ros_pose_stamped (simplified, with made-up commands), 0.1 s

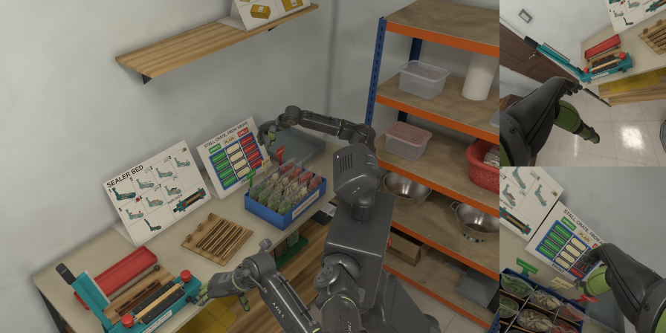R 504 -499 269, 11 -4 -99, 94 -32 12, 21, tips 15 29 124, 24 65 125, 6 65 125, -10 40 66, -22 39 59. L 308 359 345, 0 0 -100, -100 0 0, 96, tips 15 12 123, 21 -106 124, 4 -106 125, -13 -107 122, -28 -104 102. Base. Camera -59 1019 1361, 31 -74 -60, -93 -37 -4
right_pose: {position: {x: 0.5041, y: -0.4991, z: 0.2690}, orientation: {x: 0.812, y: 0.581, z: 0.035, w: 0.048}}
right_gripper: {position: 0.0213}
right_thumb: {thumb_x: 0.0150, thumb_y: 0.0288, thumb_z: 0.1241}
right_index: {index_x: 0.0240, index_y: 0.0651, index_z: 0.1253}
right_middle: {middle_x: 0.0059, middle_y: 0.0650, middle_z: 0.1250}
right_ring: {ring_x: -0.0095, ring_y: 0.0402, ring_z: 0.0656}
right_little: {little_x: -0.0217, little_y: 0.0392, little_z: 0.0594}
left_pose: {position: {x: 0.3076, y: 0.3587, z: 0.3448}, orientation: {x: 0.707, y: -0.707, z: 0.000, w: 0.000}}
left_gripper: {position: 0.0960}
left_thumb: {thumb_x: 0.0150, thumb_y: 0.0120, thumb_z: 0.1231}
left_index: {index_x: 0.0211, index_y: -0.1057, index_z: 0.1242}
left_middle: {middle_x: 0.0040, middle_y: -0.1062, middle_z: 0.1253}
left_ring: {ring_x: -0.0126, ring_y: -0.1069, ring_z: 0.1215}
left_little: {little_x: -0.0282, little_y: -0.1044, little_z: 0.1022}
base: {forward: 0.0000, left: 0.0000, turn_left: 0.000}

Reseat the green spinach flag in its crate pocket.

right_pose: {position: {x: 0.5078, y: -0.4848, z: 0.2661}, orientation: {x: 0.814, y: 0.577, z: 0.037, w: 0.044}}
right_gripper: {position: 0.0218}
right_thumb: {thumb_x: 0.0149, thumb_y: 0.0280, thumb_z: 0.1240}
right_index: {index_x: 0.0244, index_y: 0.0649, index_z: 0.1252}
right_middle: {middle_x: 0.0057, middle_y: 0.0658, middle_z: 0.1250}
right_ring: {ring_x: -0.0104, ring_y: 0.0405, ring_z: 0.0654}
right_little: {little_x: -0.0216, little_y: 0.0392, little_z: 0.0595}
left_pose: {position: {x: 0.3074, y: 0.3585, z: 0.3449}, orientation: {x: 0.707, y: -0.707, z: 0.000, w: 0.000}}
base: {forward: 0.0000, left: 0.0001, turn_left: 0.000}
